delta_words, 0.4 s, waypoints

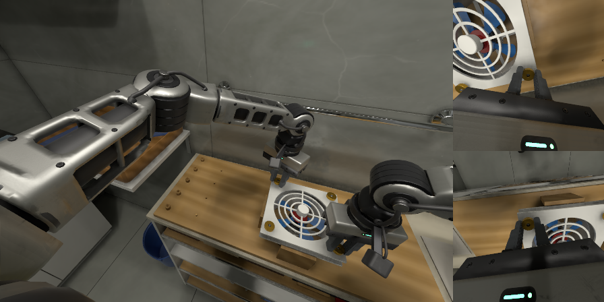R 250 408 163, 0 100 0, -97 0 24, 23. L 158 405 355, -1 100 0, -66 0 75, 23. Base. Camera 1327, 0 63 77, 100 0 0

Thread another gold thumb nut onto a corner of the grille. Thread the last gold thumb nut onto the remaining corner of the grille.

R right 1 down 1 cw 51 close 4 L right 1 away 1 cw 51 tipright 1 close 4 B500500500
